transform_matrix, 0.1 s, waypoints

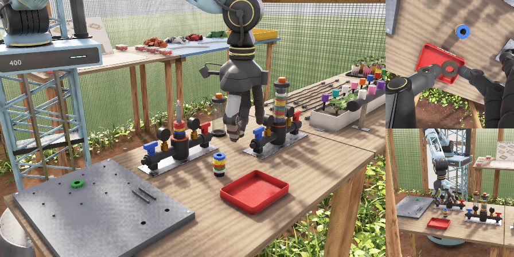R 802 423 144, -1 -1 -100, -62 79 0, 28, tips 0 -27 175, 30 95 176, 0 25 178, -30 97 176. Camera 1447 -19 459, -83 41 -37, 45 89 -2
matrix: -0.786 -0.618 -0.013 0.802 -0.618 0.786 -0.006 0.423 0.014 0.004 -1.000 0.144; gripper: 0.028; thumb: 0.000 -0.027 0.175; index: 0.030 0.095 0.176; middle: 0.000 0.025 0.178; ring: -0.030 0.097 0.176

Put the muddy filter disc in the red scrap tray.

matrix: -0.912 -0.410 -0.003 0.838 -0.410 0.912 -0.007 0.429 0.006 -0.005 -1.000 0.103; gripper: 0.014; thumb: 0.000 -0.020 0.174; index: 0.030 0.095 0.177; middle: 0.000 0.016 0.174; ring: -0.030 0.096 0.176
